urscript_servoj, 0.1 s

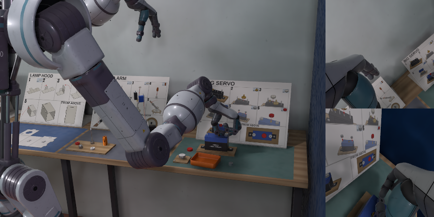R joints 29 19 -4 91 -15 -94 64, 687 -442 78, -1 0 -100, 39 -92 -1, 3, tips 25 40 133, 27 73 135, 9 54 89. L joints 85 15 -58 110 43 -113 69, 636 -94 513, 0 0 -100, -100 0 0, 119, tips 21 14 152, 30 -130 154, 6 -130 154. Torso joints 553. Base. Camera -727 -1016 704, 80 51 -31, 52 -85 -5
servoj([0.5043, 0.3253, -0.0628, 1.5891, -0.2566, -1.6427, 1.1192]) # right
rq_move(249) # right
set_thumb([0.025, 0.040, 0.133]) # right
set_index([0.027, 0.073, 0.135]) # right
set_middle([0.009, 0.054, 0.089]) # right
servoj([1.4908, 0.2630, -1.0107, 1.9111, 0.7563, -1.9805, 1.2077]) # left
rq_move(0) # left
set_thumb([0.021, 0.014, 0.152]) # left
set_index([0.030, -0.130, 0.154]) # left
set_middle([0.006, -0.130, 0.154]) # left
set_torso([0.553])
set_base([0.000, 0.000, 0.0000])

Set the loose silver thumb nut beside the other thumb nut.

servoj([0.4595, 0.4024, -0.0815, 1.6374, -0.1079, -1.5185, 0.9546]) # right
rq_move(255) # right
set_thumb([0.025, 0.046, 0.131]) # right
set_index([0.028, 0.067, 0.133]) # right
set_middle([0.009, 0.054, 0.085]) # right
servoj([1.4934, 0.2599, -1.0114, 1.9108, 0.7557, -1.9830, 1.2090]) # left
